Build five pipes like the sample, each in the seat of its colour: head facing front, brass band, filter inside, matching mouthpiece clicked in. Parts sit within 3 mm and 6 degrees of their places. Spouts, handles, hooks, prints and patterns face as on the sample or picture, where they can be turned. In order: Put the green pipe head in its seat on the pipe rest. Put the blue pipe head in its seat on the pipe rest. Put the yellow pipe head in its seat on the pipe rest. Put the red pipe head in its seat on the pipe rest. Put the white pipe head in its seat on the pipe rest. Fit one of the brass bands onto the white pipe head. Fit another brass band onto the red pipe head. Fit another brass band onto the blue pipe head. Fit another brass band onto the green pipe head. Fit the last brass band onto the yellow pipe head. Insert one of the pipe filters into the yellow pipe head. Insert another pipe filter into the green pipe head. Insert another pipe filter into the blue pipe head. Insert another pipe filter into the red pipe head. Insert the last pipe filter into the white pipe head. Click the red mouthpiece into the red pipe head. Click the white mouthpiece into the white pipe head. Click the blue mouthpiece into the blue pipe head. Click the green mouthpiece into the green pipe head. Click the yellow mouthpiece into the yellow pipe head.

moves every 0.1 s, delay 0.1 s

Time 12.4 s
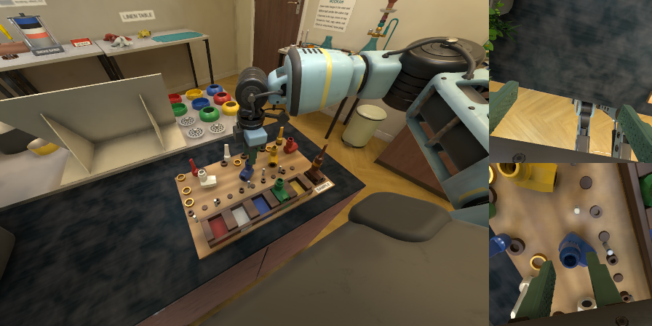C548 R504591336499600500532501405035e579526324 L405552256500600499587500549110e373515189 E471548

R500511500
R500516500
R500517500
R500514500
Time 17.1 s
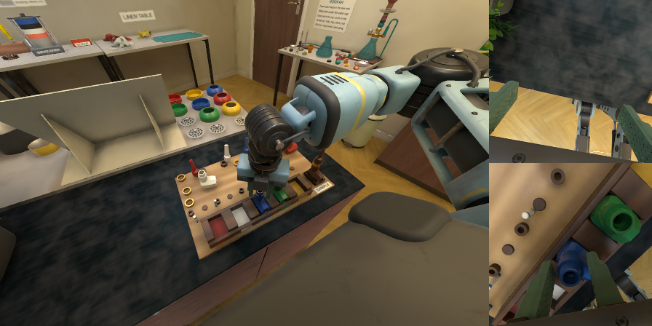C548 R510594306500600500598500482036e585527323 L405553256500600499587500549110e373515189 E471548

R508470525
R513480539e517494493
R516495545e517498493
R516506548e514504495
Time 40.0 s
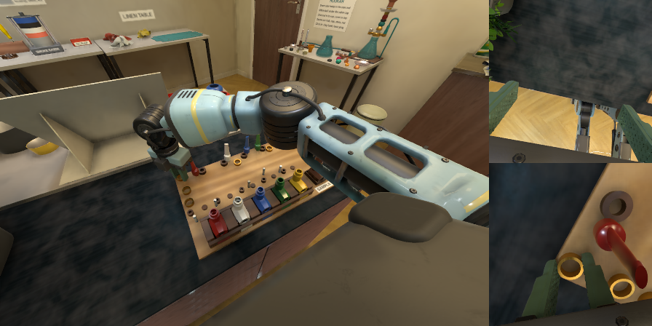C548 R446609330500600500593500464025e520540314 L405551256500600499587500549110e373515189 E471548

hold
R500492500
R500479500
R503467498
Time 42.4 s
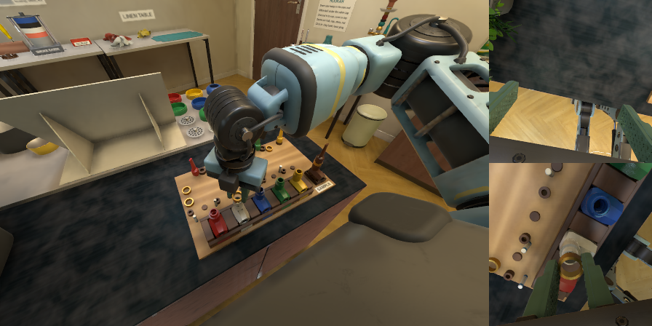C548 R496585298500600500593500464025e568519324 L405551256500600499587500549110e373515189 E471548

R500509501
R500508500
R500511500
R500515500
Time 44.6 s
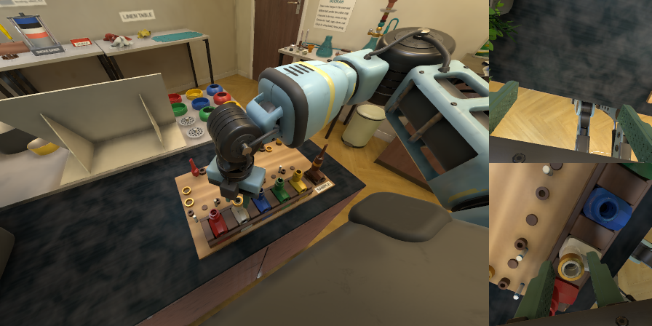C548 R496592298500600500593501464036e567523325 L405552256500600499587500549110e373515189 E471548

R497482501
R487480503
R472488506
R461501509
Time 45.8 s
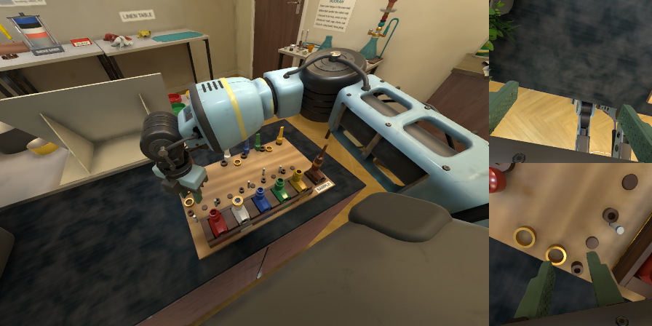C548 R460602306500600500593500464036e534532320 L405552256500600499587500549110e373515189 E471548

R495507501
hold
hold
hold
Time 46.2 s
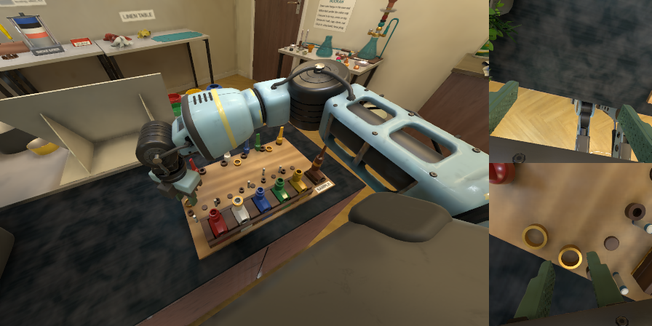C548 R458605306500600500593500464036e532533320 L405552256500600499587500549110e373515189 E471548

R500504501
R501509502
R501511501
R500510500
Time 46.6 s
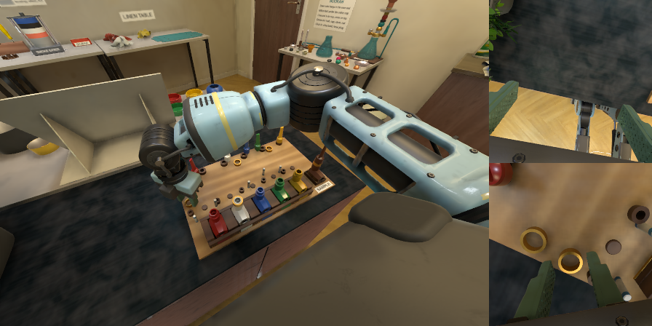C548 R458608307499600500593501464036e532535320 L405552256500600499587500549110e373515189 E471548

R500506500
hold
hold
hold
R500500500500500500464
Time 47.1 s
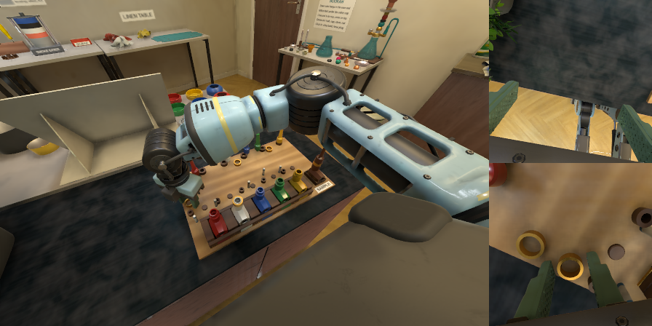C548 R458609307499600500593501464036e532536320 L405552256500600499587500549110e373515189 E471548

hold
hold
hold
R502493498
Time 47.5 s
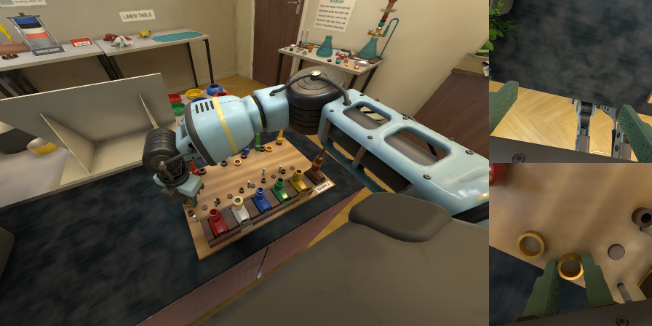C548 R458609307499600500593501464025e532536320 L405552256500600499587500549110e373515189 E471548

R505482496
R510471493e509479502
R514464489
R518461486
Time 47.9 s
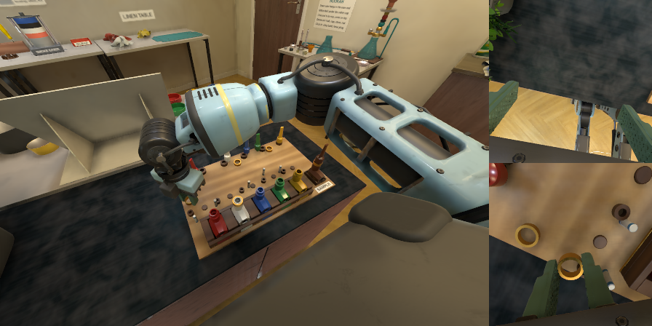C548 R462598304499600501593501464025e536528321 L405552256501600499587500549110e373515189 E471548

R521463484
R526470481
R530479477
R530490477
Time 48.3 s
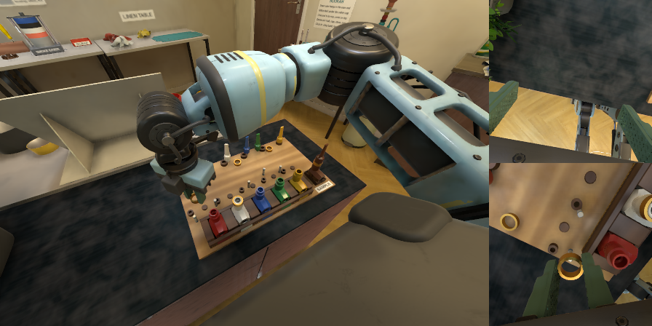C548 R474585295499600501593501464025e545520322 L405552256501600499587500549110e373515189 E471548

R525499481e515492501
R516503488e509497501
R507503495e504501501
hold
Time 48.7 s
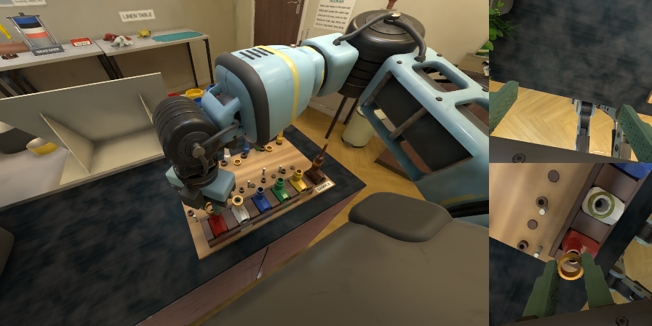C548 R481585290499600501593501464025e550518323 L405551256501600499587500549110e373515189 E471548

hold
hold
R501503500
R502507501
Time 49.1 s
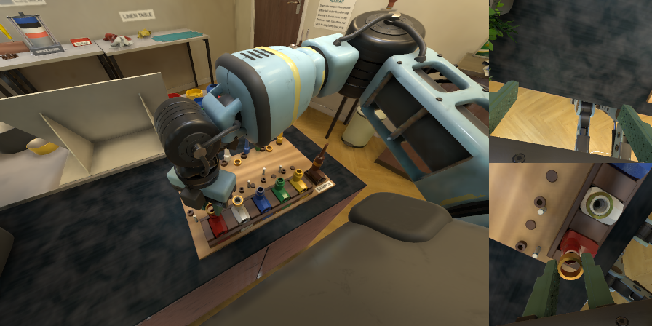C548 R481585290500600500593501464025e550519323 L405551256500600499587500549110e373515189 E471548

R501510501
R500510501
R500512500
R500514500
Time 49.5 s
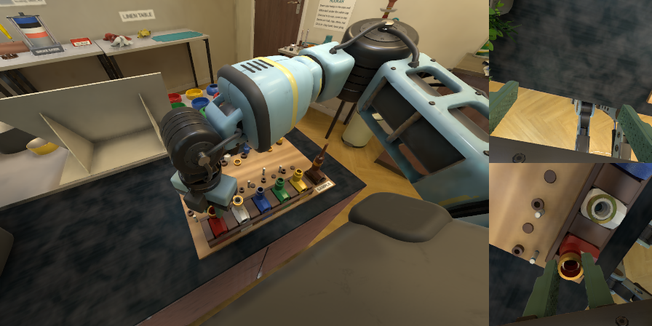C548 R482590290500600500593500464025e550521323 L405551256500600499587500549110e373515189 E471548

R500515500
R501516500
R501517500
hold
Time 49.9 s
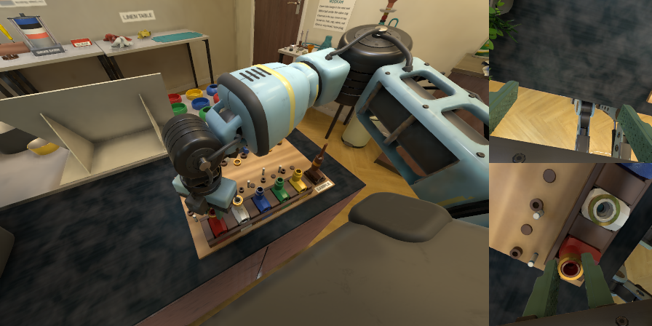C548 R481591291499600501593501464025e549522324 L405551256500600499587500549110e373515190 E471548

hold
R501509500
R501502500
R501501500
hold
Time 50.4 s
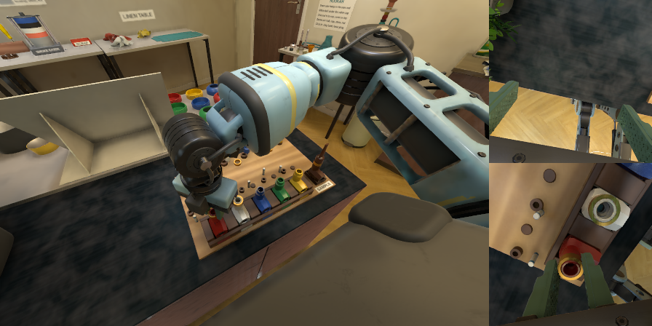C548 R482591290499600500593501464025e550522323 L405551256501600499587500549110e373515189 E471548

hold
hold
R500501500500500499511
hold
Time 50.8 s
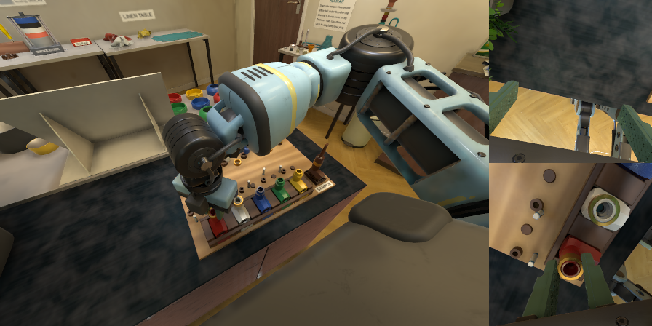C548 R482591290500600501593501464034e550522324 L405551256500600499587500549110e373515189 E471548

hold
hold
R500498500
R498488502e500491498
R494479506e499488497
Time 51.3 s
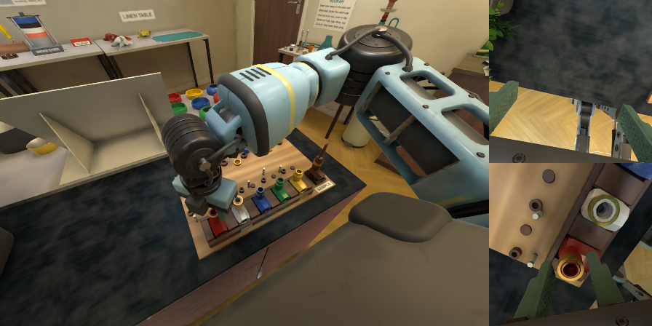C548 R482590290500600500593500464036e550521323 L405551256500600499587500549110e373515189 E471548

R484483515e493493497
R474493525e486499497
R470505529
R471516528
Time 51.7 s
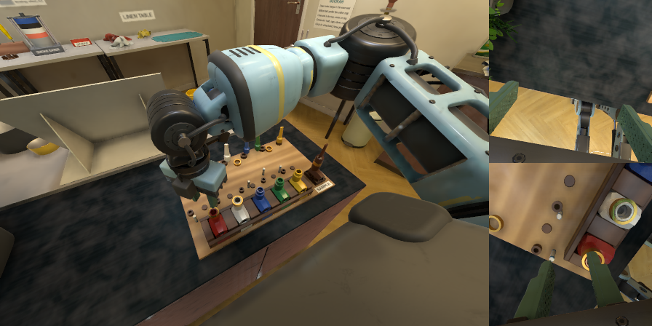C548 R473585298500600500593500464036e544520322 L405552256500600499587500549110e373515189 E471548

R472523527
R473526526
R474527525
R476528523
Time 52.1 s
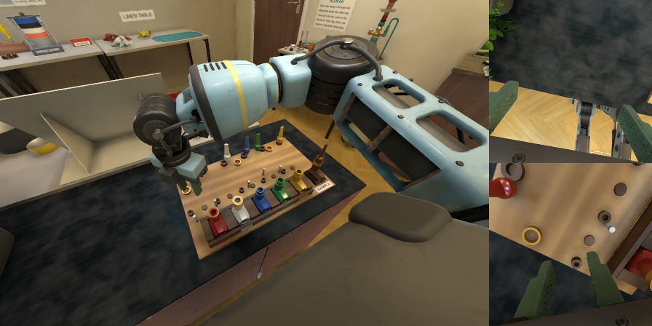C548 R461594310500600500593500464036e535528321 L405552256500600499587500549110e373515189 E471548

R481526518
R487520513
R493511507
hold
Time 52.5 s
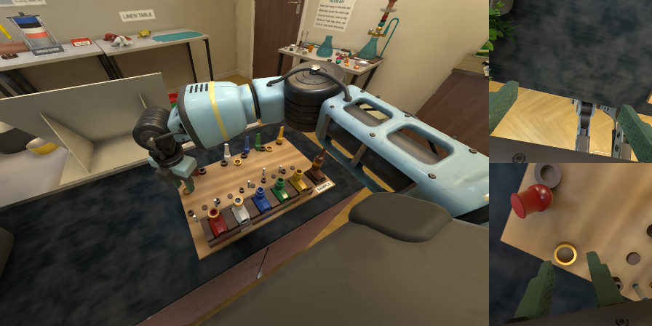C548 R454604317500600500593500464036e529535319 L405552256500600499587500549110e373515189 E471548

hold
hold
R500504501
R501509501
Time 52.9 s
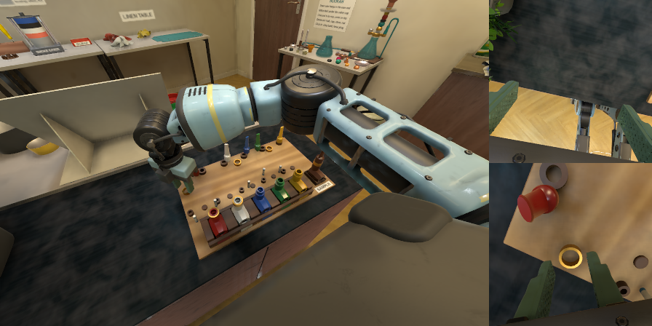C548 R453604317500600500593500464036e529535319 L405552256500600499587500549110e373515189 E471548

R501512501
R500511501
hold
R500502500
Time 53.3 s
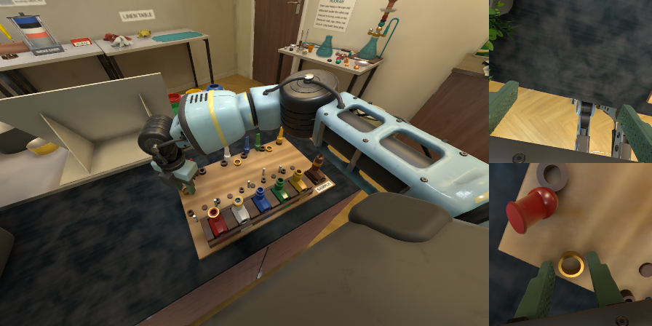C548 R453609317500600500593500464036e529537319 L405552256500600499587500549110e373515189 E471548

hold
hold
R500500500501500500464
hold
hold
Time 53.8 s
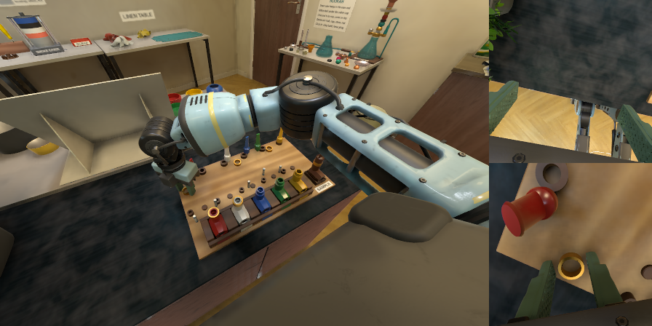C548 R454609317500600501593501464026e529537319 L405552256500600499587500549110e373515189 E471548

hold
R506497498
R517491496
R528485494e528485510
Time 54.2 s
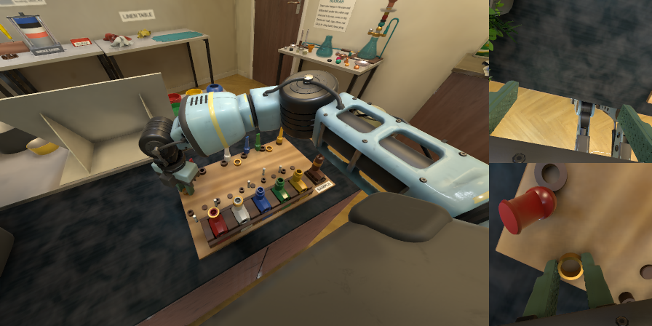C548 R456608317500600501593501464025e532536320 L405552256501600499587500549110e373515189 E471548

R535479493499500500500e533480510
R539476492
R539474491
R539474491
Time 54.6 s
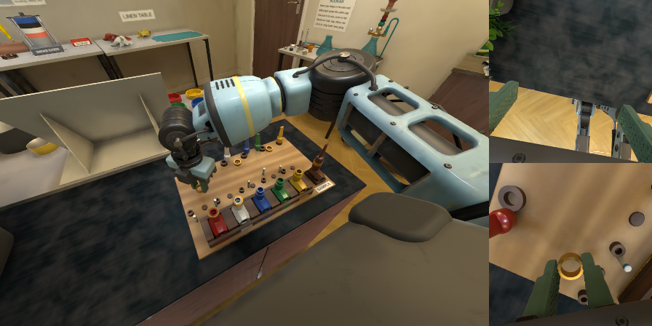C548 R471599314499600501593501464025e548527324 L405551256501600499587500549110e373515189 E471548

R539474492
R540476492
R542479491
R544484490
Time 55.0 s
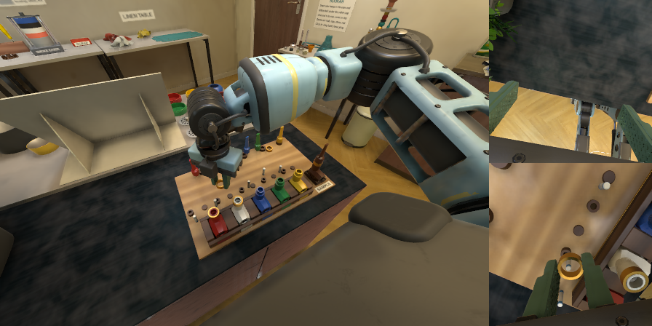C548 R488588310499600501593501464025e566522325 L405551256501600499587500549110e373515189 E471548

R545490490e543493494
R541495491
R532500493
R521502496
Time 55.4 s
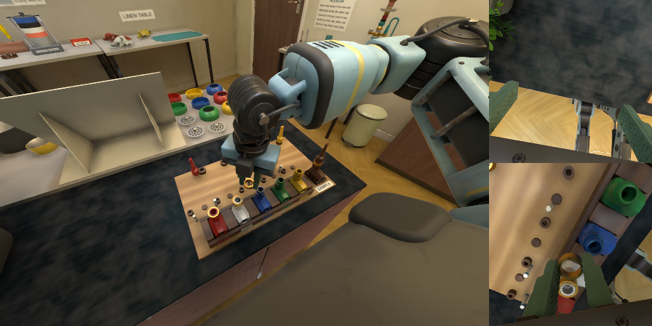C548 R507584306499600501593501464025e583520322 L406551256501600499587500549110e373515189 E471548

hold
R502500500
hold
hold
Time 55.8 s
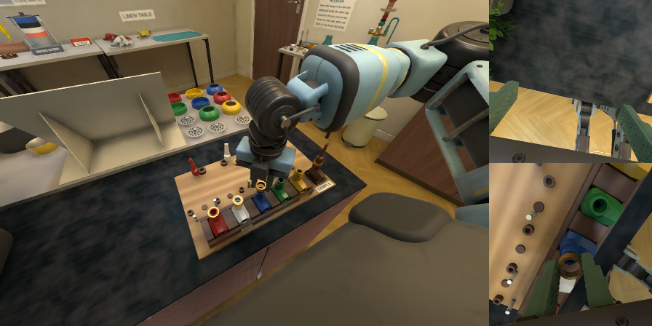C548 R510584305500600501593500464025e585521321 L406551256501600499587500549110e373515189 E471548

R500504501 Le500496499
R500508501
R500509501
R500510501
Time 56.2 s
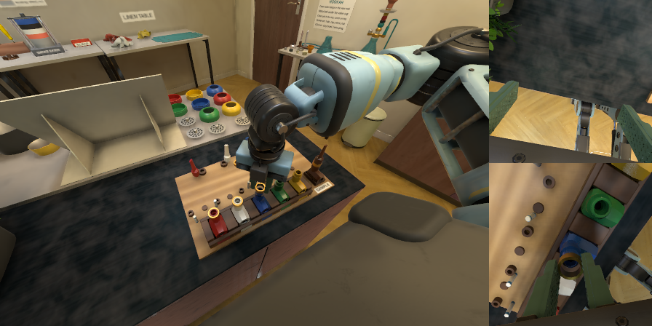C548 R510589306500600501593500464025e585523322 L405553256501600499587500549110e373515189 E471548

R500511501
R500514500
R500515499
R501515500
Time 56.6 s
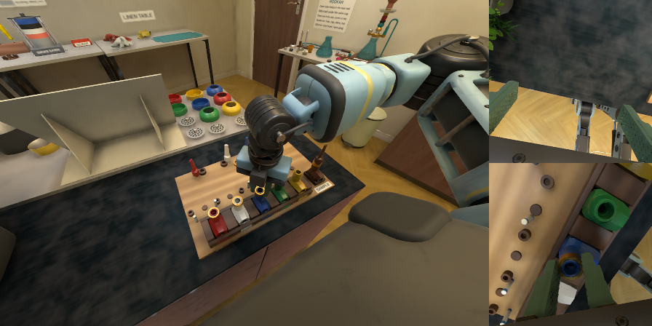C548 R510592306500600501593500464025e584525323 L405552256500600499587500549110e373515190 E471548

R501516500
hold
hold
R501509500
R501502500
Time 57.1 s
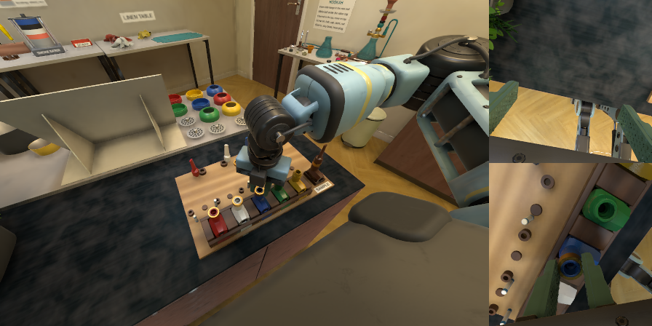C548 R510592306500600501593501464025e584525323 L405553256500600499587500549110e373515190 E471548

R501501500
hold
hold
hold
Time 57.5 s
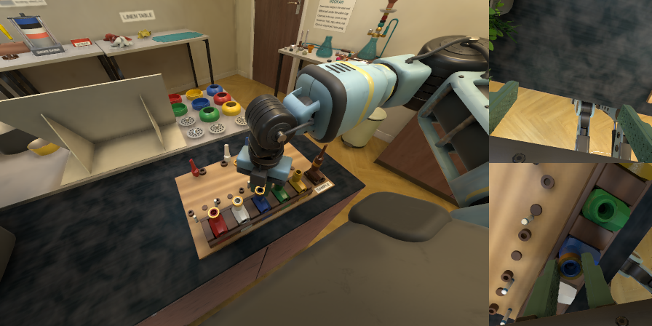C548 R510592306499600501593501464025e585525322 L405552256500600499587500549110e373515189 E471548

R500501500500500500511
hold
hold
hold
R500498500
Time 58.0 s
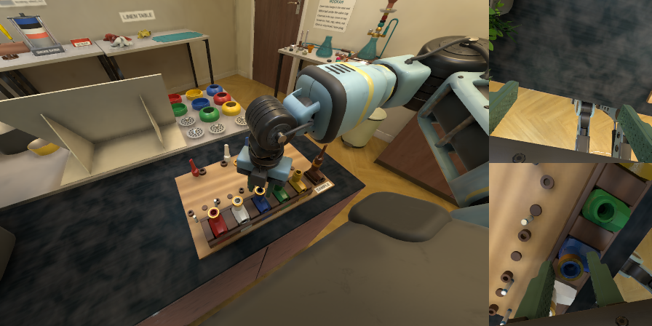C548 R510592306499600501593501464036e585525322 L405552256500600499587500549110e373515189 E471548

R499487503500502500500e499491498
R497477508500505500500e500485497
R490483523500514500500
R484495537500522500500
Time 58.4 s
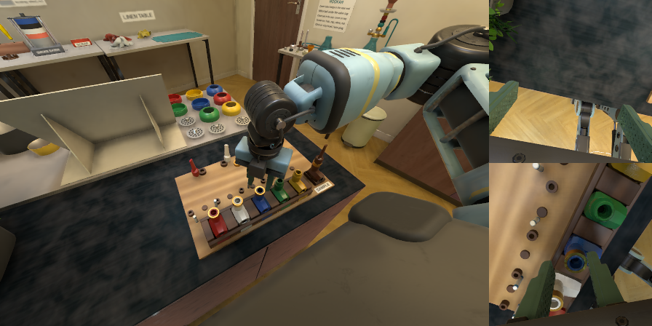C548 R508585311499600501589501454036e584521322 L405553256500600499587500549110e373515190 E471548

R482507544500526500500
R482515545500527500500
R483521543500526500500e481507505
R484524541500524500500
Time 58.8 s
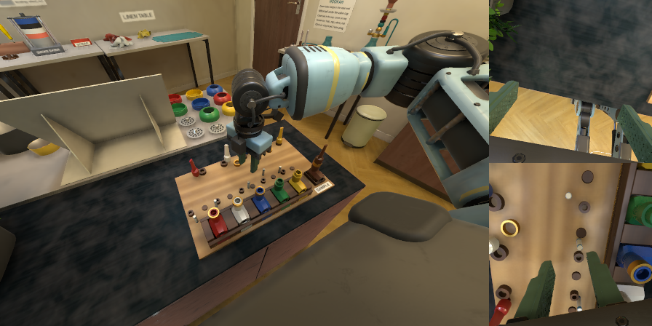C548 R500591330500600500565500424036e576524324 L405553256500600499587500549110e373515189 E471548

R485527539501523500500
R485530536501522501500
R488528529501517501500
R492522520501512500500
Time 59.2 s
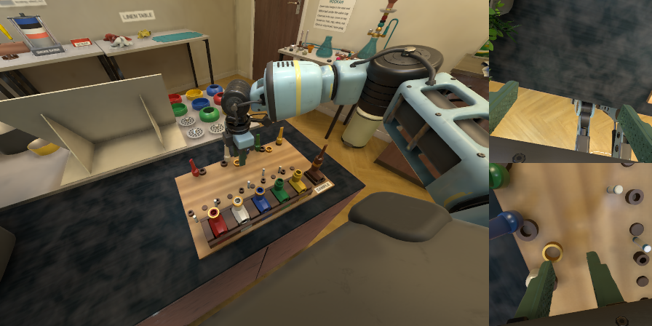C548 R494602345500600500538500407036e567531326 L405552256500600499587500549110e373515189 E471548

R496512510501507500500
hold
hold
hold
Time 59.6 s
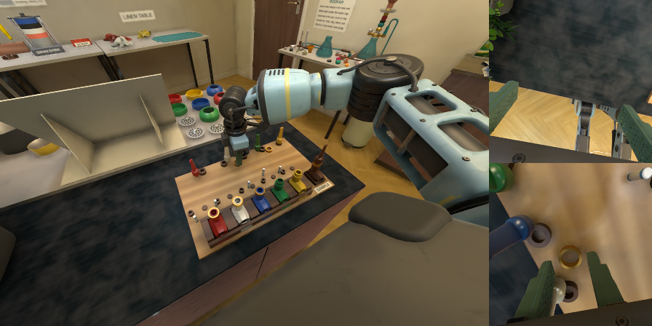C548 R493605348500600501532501405036e565532326 L405552256500600499587500549110e373515189 E471548

R500506501
R500511501499500500500
R500512500
R500508500
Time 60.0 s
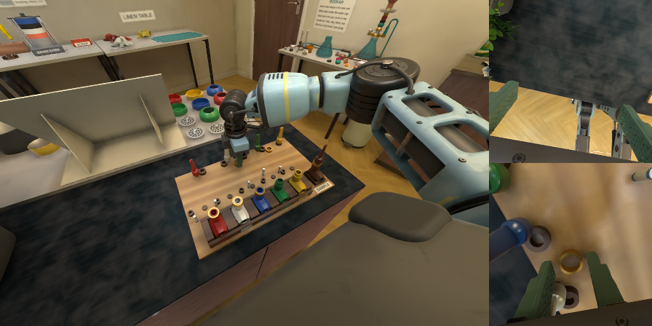C548 R493609348500600500532500405036e565534326 L405552256500600499587500549110e373515189 E471548

R500505500
hold
hold
hold
R500500500500500500464
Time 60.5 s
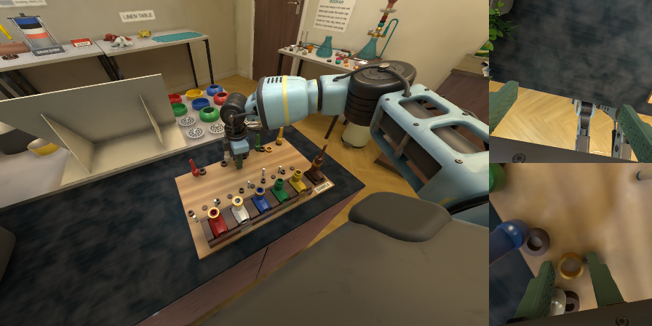C548 R493610348500600500532500405036e564535326 L405552256500600499587500549110e373515189 E471548

hold
hold
hold
R504495496
